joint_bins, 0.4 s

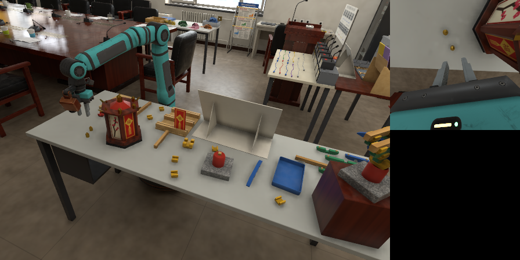R joints 32 4 99 0 77 -29, 604 -334 925, 0 0 -100, 5 100 0, 32. Camera 1557 223 1518, -83 0 -56, -5 100 7

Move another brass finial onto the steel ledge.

108 121 111 127 151 158 73
